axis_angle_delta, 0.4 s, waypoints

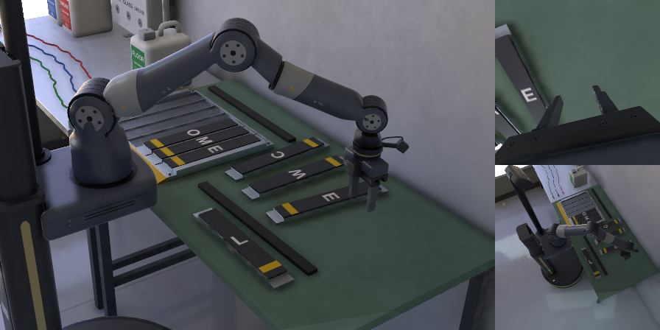R 537 -409 93, 0 0 -100, -11 -99 0, 59. Base. Camera -517 -1450 1026, 49 71 -50, 83 -56 2

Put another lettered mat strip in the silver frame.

position: 0.0 0.1 0.1
base: -1.5 9.7 0.4
